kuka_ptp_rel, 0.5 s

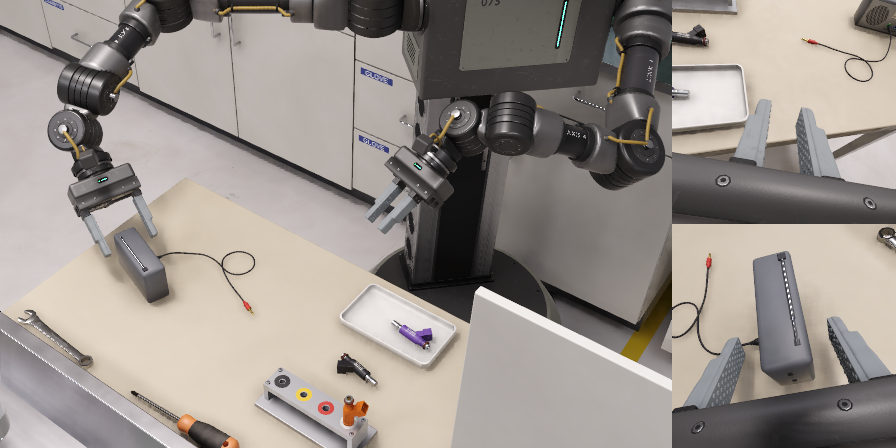R joints 83 105 -103 76 -29 46 -124, 366 -729 63, 73 36 -59, 44 -90 0, 74. L joints 64 -17 -69 91 -54 -51 -88, 433 -313 112, 37 -75 -56, -90 -44 0, 24. Torso joints 676. Camera 1508 -554 1103, -73 11 -67, 15 99 0

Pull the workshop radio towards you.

R: PTP_REL {A1 0.00, A2 0.04, A3 -0.03, A4 -0.01, A5 0.05, A6 0.07, A7 0.01}
R: GRIP(24.2)
L: PTP_REL {A1 0.00, A2 -0.01, A3 0.00, A4 0.05, A5 -0.04, A6 -0.04, A7 0.04}
